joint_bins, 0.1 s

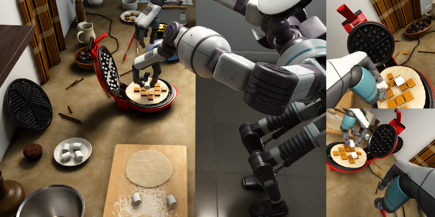R joints 125 59 -68 120 84 -76 27, 680 -169 139, 0 0 -100, 82 57 0, 13, tips 21 34 154, 23 81 155, 8 54 93. L joints -17 136 64 121 77 -67 78, 698 101 120, 1 0 -100, -100 3 -1, 9, tips 22 -36 153, 24 -77 154, 9 -55 91. Torso joints 294. Camera 727 1212 999, -6 -74 -67, -100 9 0

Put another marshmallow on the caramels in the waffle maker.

128 128 128 128 128 128 128 28 128 128 128 128 128 128 128 128 128 127 128 127 129 126 129 130 18 128 128 128 128 128 128 128 128 128 128
